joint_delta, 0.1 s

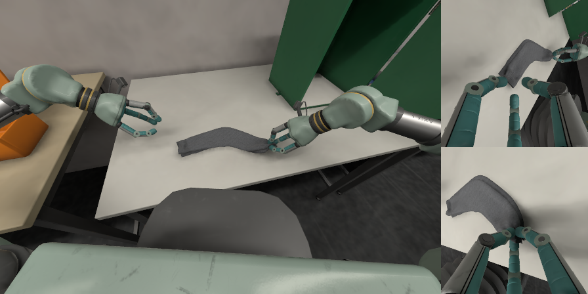R joints 83 62 -83 125 -109 69 -23, 444 -167 868, 22 51 -83, -33 -76 -55, 4, tips 0 -7 148, 8 5 149, -12 7 148. L joints 75 75 -66 115 -81 70 -58, 446 242 939, 22 -71 -67, 19 -64 74, 30, tips 0 23 146, 20 -11 147, -20 -12 146. Torso joints 248. Base. Head 3 52. Camera 99 4 1276, 61 3 -79, 5 -100 0

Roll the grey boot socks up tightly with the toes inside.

R593405460464467659514496t500512493i484490490m515492491 L500500500500500500500501t500500500i500499499m500500500 B500500500
